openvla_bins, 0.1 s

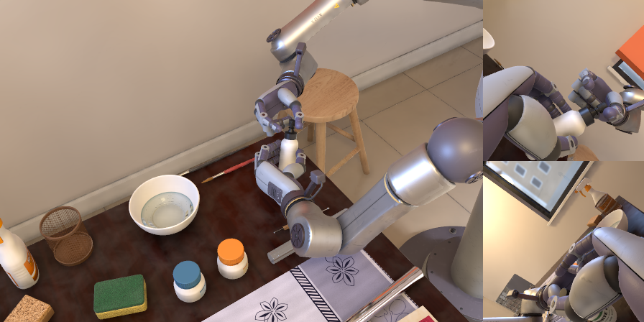R 96 -72 1100, 31 65 -70, -95 28 -16, 11, tips 17 28 137, 25 74 138, 6 36 98, -11 30 88. L 100 -23 1131, 36 -54 76, 93 23 -28, 30, tips 14 -27 136, 25 -75 138, 6 -74 137, -14 -73 134. Camera 901, -7 -70 -71

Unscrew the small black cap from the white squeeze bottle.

128 127 129 127 131 133 26 128 128 128 128 128 128 128 128 128 128 128 128 128 128 128 128 128 128 37 129 127 129 128 128 128 128 128 128 128 128 128
